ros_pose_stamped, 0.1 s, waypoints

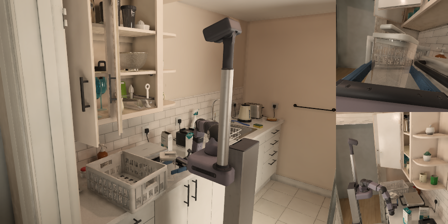R 422 12 74, 18 98 0, 98 -18 2, 127. Camera -568 1097 782, 65 -73 -21, -74 -67 0
pose: {position: {x: 0.4223, y: 0.0115, z: 0.0738}, orientation: {x: -0.539, y: -0.456, z: -0.548, w: 0.449}}
gripper: {position: 0.1270}

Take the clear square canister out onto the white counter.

pose: {position: {x: 0.4223, y: 0.0115, z: 0.0698}, orientation: {x: -0.546, y: -0.455, z: -0.547, w: 0.442}}
gripper: {position: 0.1280}
